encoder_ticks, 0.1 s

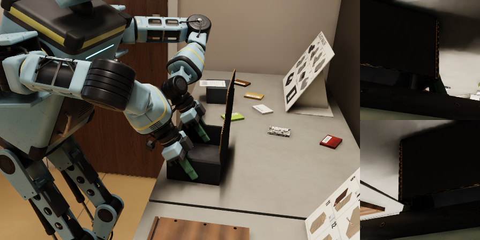R joints 125 21 -129 117 -138 61 -68, 495 -85 30, 55 6 -83, -10 100 0, 8. L joints 117 34 -121 126 -143 76 -67, 470 155 34, 57 6 -82, -10 99 1, 31. Torso joints 417. Base. Camera 762 -1033 669, -28 86 -43, 95 32 1
3469,2283,585,3381,480,2746,1273,8,3375,2440,675,3481,419,2916,1282,31,417,0,0,2048

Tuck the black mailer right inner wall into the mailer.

3447,2282,574,3369,442,2747,1287,5,3377,2440,677,3477,424,2914,1277,34,416,0,0,2048
